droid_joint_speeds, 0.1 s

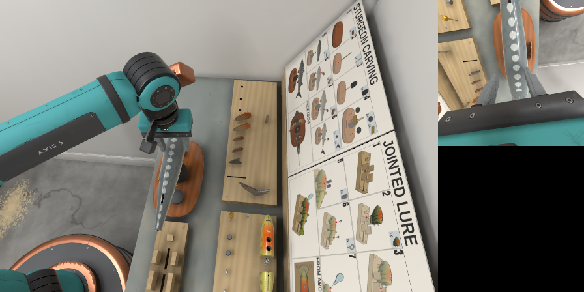R joints 22 -1 92 -2 89 -55, 605 -225 1045, -1 -4 -100, -55 83 -3, 50. Base. Camera 390 -524 1645, 40 30 -87, 56 -83 -3

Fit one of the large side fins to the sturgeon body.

[-0.22, 0.33, -0.35, -0.44, -0.18, -1.17, 0.61, 0.000, 0.000, 0.00]
